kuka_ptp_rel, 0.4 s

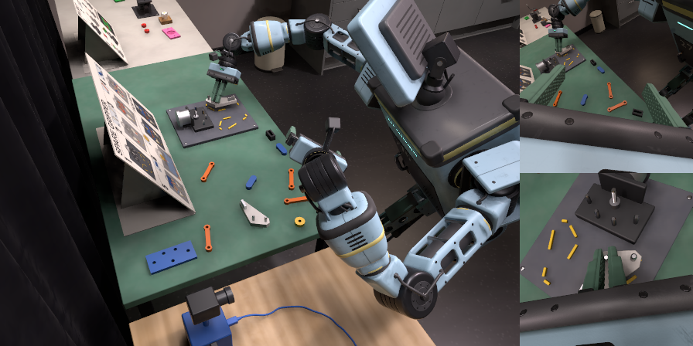R joints -41 114 53 60 -30 61 -78, 609 -522 59, 44 53 -72, 77 -64 0, 7. L joints 104 30 -31 95 125 -89 120, 465 87 320, -27 -88 -39, -80 43 -41, 110. Torso joints 355. Base. Camera 767 759 938, -18 -69 -70, -97 24 1

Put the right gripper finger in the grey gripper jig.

R: PTP_REL {A1 -0.98, A2 -0.39, A3 -0.06, A4 0.15, A5 0.52, A6 -0.61, A7 -1.06}
R: GRIP(0.0)
